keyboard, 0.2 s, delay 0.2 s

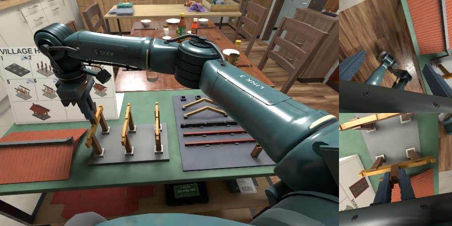R -240 332 357, 0 100 0, 7 0 -100, 15. L -447 219 124, -1 100 0, 48 0 88, 110. Base. Head -26 43. Camera 497, 0 68 73, 100 0 0

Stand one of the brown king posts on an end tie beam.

R> f3 x15
